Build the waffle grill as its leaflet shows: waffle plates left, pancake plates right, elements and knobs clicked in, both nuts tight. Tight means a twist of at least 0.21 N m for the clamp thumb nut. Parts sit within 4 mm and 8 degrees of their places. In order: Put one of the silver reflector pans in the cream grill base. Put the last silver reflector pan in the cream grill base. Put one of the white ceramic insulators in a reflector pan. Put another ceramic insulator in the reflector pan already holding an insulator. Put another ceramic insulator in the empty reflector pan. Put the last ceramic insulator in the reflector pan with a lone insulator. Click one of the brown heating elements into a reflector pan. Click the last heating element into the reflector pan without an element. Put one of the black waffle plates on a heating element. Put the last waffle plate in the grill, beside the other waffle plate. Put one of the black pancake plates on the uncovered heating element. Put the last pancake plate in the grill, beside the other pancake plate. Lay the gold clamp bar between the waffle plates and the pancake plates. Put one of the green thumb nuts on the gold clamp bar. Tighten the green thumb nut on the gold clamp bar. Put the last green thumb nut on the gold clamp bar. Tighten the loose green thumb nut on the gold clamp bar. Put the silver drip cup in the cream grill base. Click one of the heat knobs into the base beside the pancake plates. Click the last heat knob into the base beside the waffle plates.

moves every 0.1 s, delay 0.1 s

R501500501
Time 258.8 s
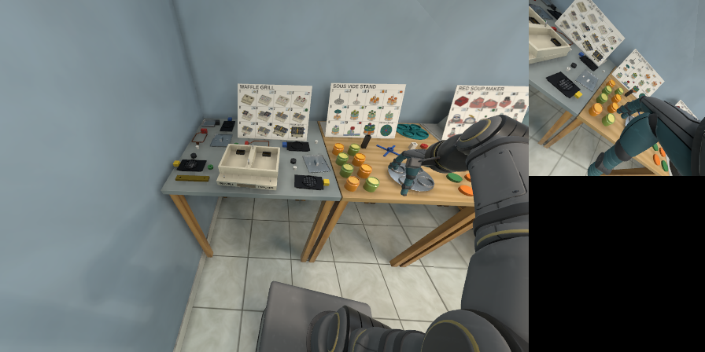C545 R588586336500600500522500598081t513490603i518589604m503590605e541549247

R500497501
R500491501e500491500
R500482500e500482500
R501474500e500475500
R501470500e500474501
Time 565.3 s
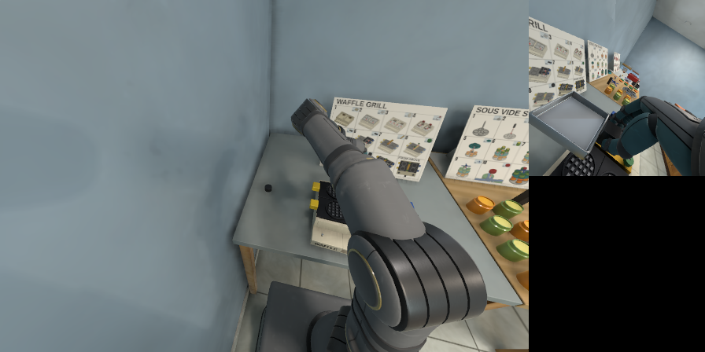C545 R560586353525595521595480477019t512521604i520553606m505553605e534550272

B428484501
B427484501
B428484501
B430485501
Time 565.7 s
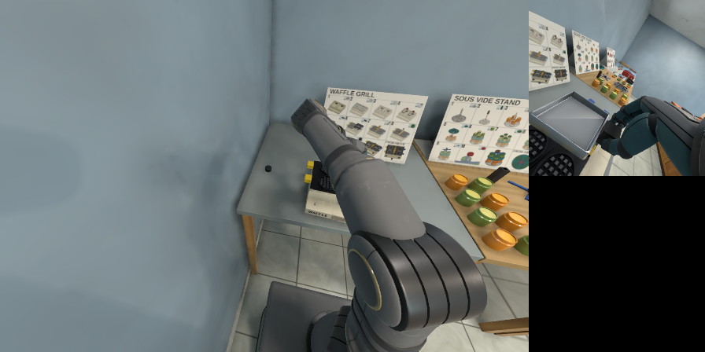C545 R560586353525595521595480477019t512521604i520553606m505553605e534550273

B433486501
B438487501
B444488501
B452489501
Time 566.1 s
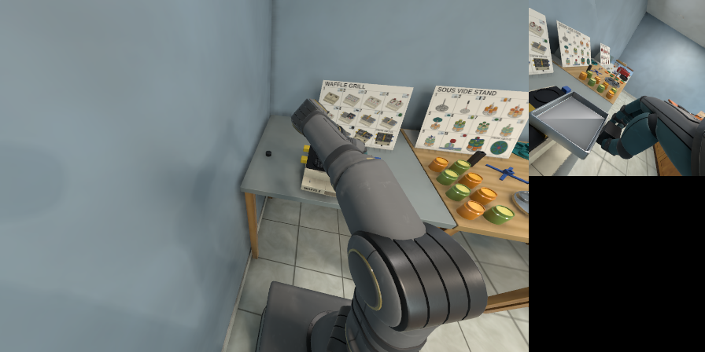C544 R560586353525595521595480477019t512521604i520553606m505553605e534550272

B460491501
B469493500
B478495500
B488498500
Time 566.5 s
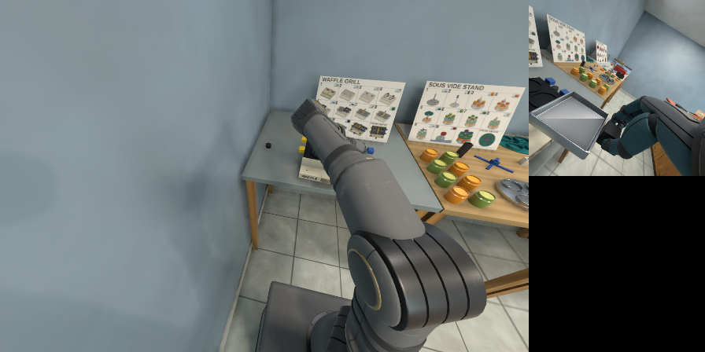C544 R560586353525595521595480477019t512521604i520553606m505553605e534550270

hold
hold
hold
hold
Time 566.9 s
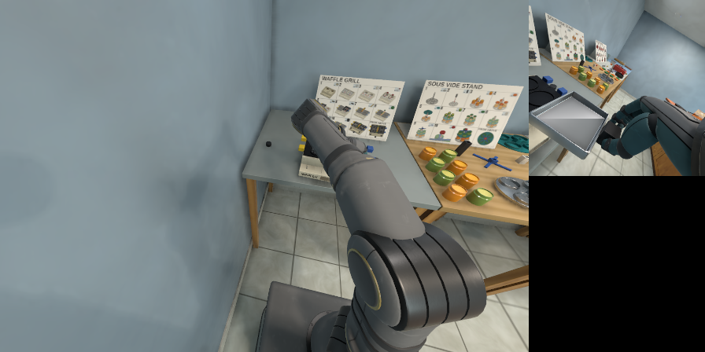C545 R560586353525595521595480477019t512521604i520553606m505553605e534550269

R501513500
R501529500
R502549500
R502561499
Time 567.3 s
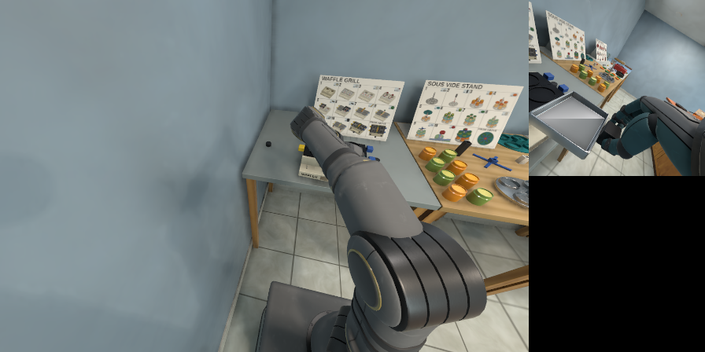C545 R560592353525595521595480477019t512521604i520553606m505553605e534550269

R502570499
R502572499
R502566499
R501557499
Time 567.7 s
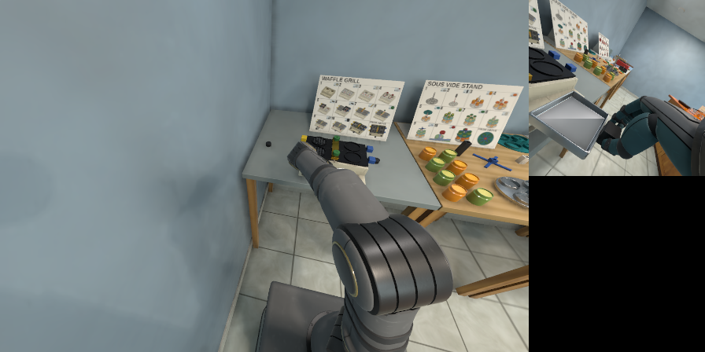C545 R561616353525594521595480477019t512521604i520553606m505553605e531552272

R501543499i498487496m500493498
R501532499
R501518500
hold
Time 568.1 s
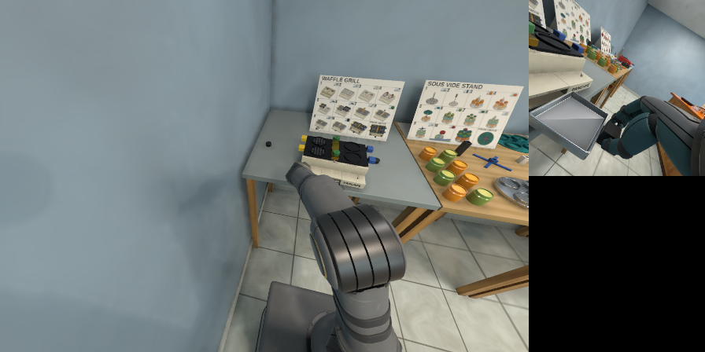C545 R561632352525595521595480477019t512521604i521553606m505553605e525555277

R501501500500501500500
hold
hold
R502499504500501501500
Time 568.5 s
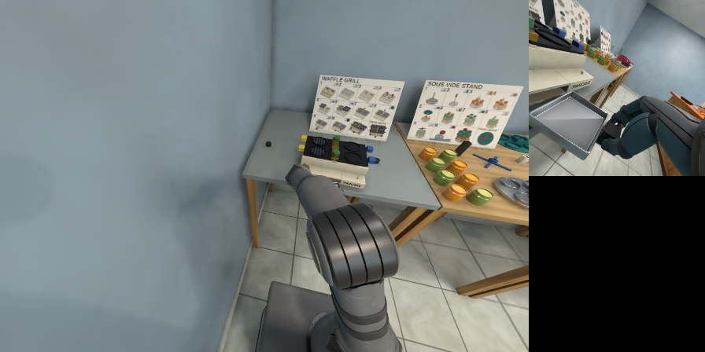C545 R561633352525595521595480476019t512521604i521553606m505553605e524555278

R503499507
R504500510500501501500
R504500510
R504500509
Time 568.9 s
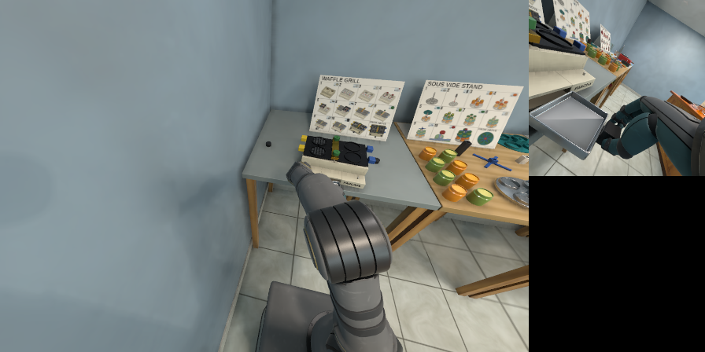C545 R562633354525595520595481475019t512521604i521553606m505553605e524556280

R504499507
R504499505
R504499503501502500500
R502500503501503500500
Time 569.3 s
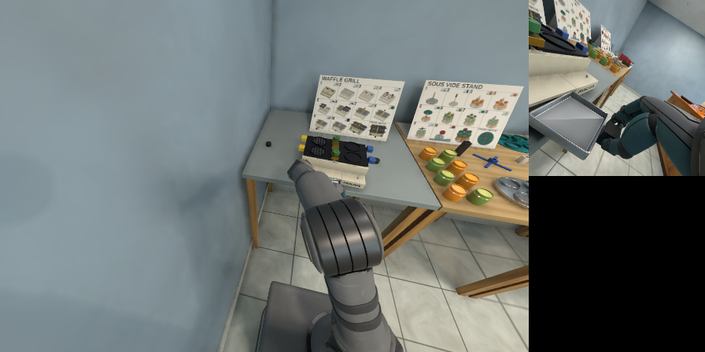C545 R563633357525595520595481475019t512521604i521553606m505553605e523558282

R500500504500505500500
R498499507500506500500
R497499509500506500500
R498500508500504500500
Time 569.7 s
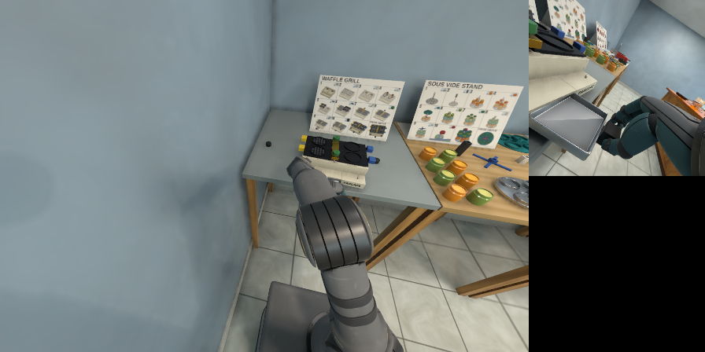C545 R563633359526595519593481469019t512521604i521552606m505553605e522559284

R499500504
hold
hold
hold
hold
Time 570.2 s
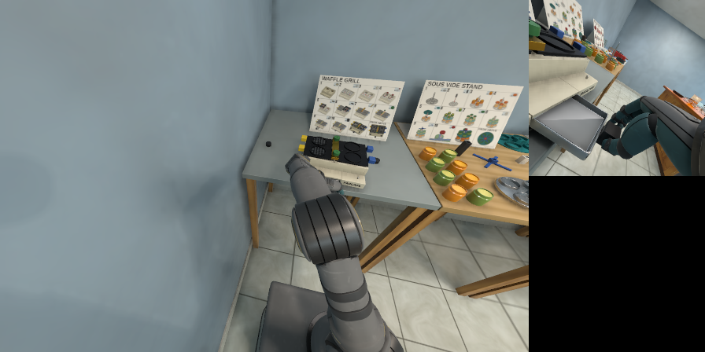C545 R562633360526595518592481467019t512521604i521552606m505553605e521561287

R501500507497504499500
R502500515495506498500
R505501524495506498500
R508501529
R510501531t505522493i497487495m500492497
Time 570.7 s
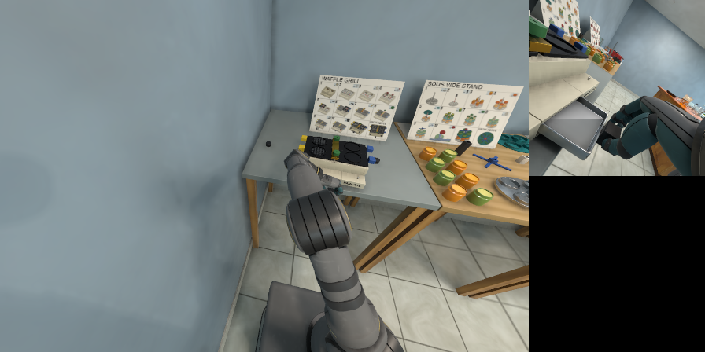C545 R563633364529595512590477463019t512522604i521553606m505554605e520566293

R511500532
R510500528
R508500522
R505500513
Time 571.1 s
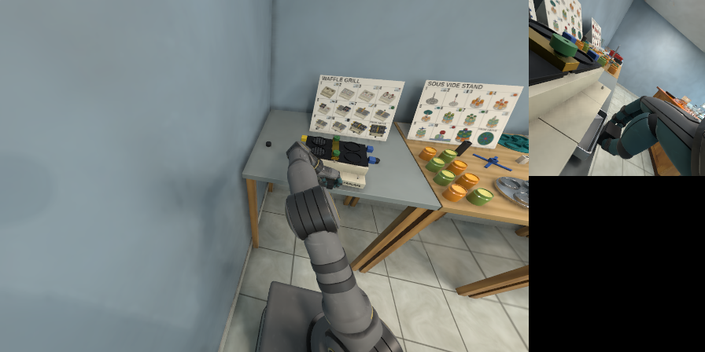C545 R566633375529595511590477462019t512521604i520552606m505554606e521574302

hold
hold
hold
hold
hold
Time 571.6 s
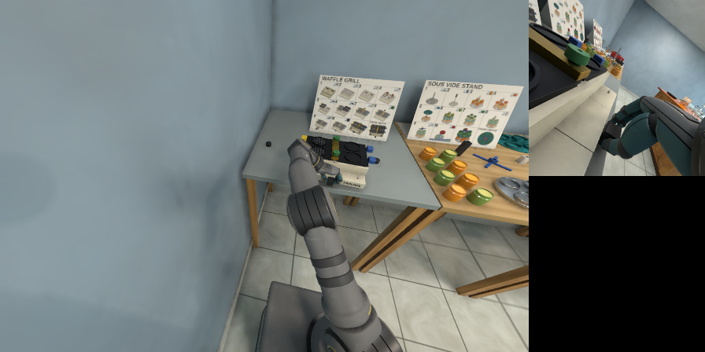C545 R567633378529595512590477463019t512521604i520553606m505554606e522576304

Rt503511497i499493498m500496498
Rt500501500i500499500m500499500
Rt500499500i500501500m500501500
Rt500499500i500502500m500502500
Rt500499500i500502500m500502500
Rt500498500i500503500m500503500
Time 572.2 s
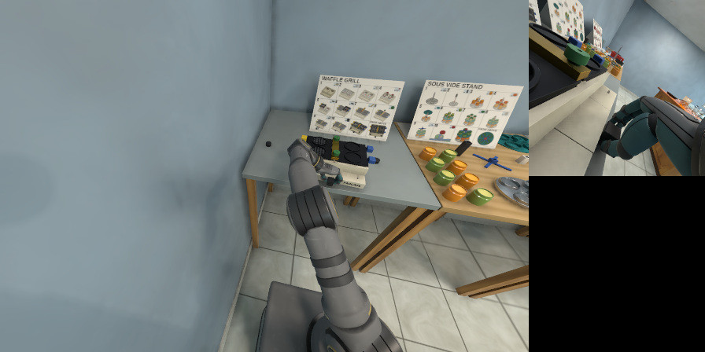C545 R567633378529595512590477462024t512519605i520555606m505556606e522576304

Rt501492499i500510499m500508499
Rt501489500i500514499m500512500
Rt501493500i500511499m500510500
Ri500505500
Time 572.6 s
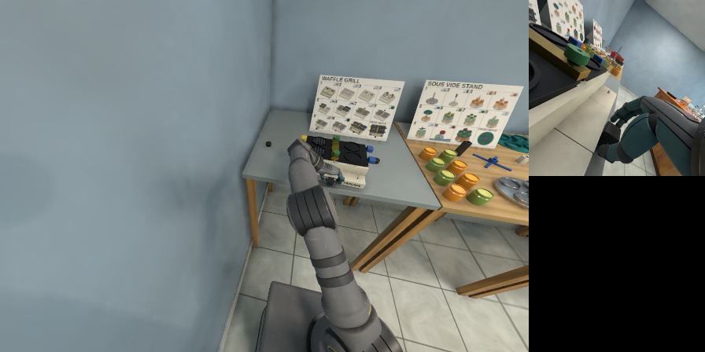C545 R567633378529595512590477462042t512511604i520566605m505565606e522576304

hold
hold
R501495500
R501486500
R502473499
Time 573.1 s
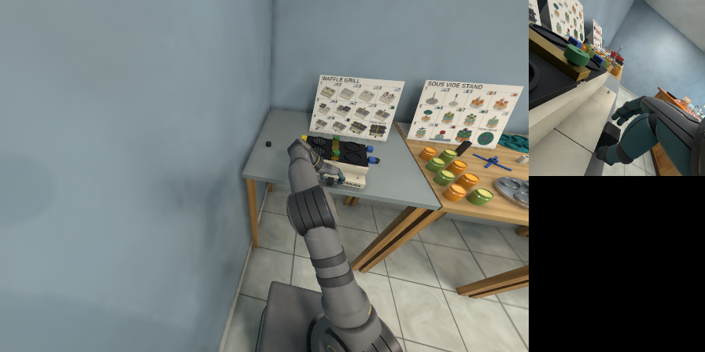C545 R567632378529595512590477462047t513509604i520569606m505569606e522576304

R503460499
R511449496
R523443492
R539448486
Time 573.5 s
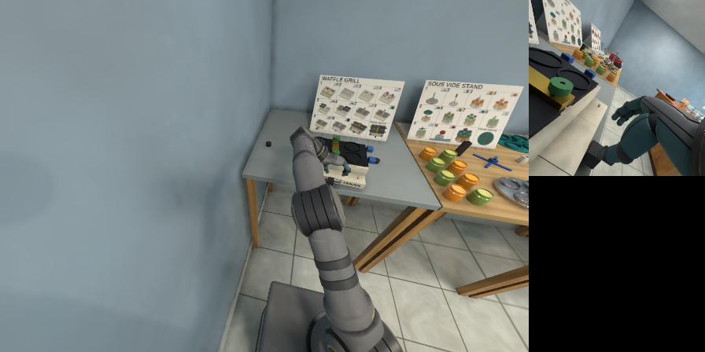C545 R568621378529595512590477463047t513509604i520569606m505569606e524573302

R552462481
R555480480
R551493481
R537499486
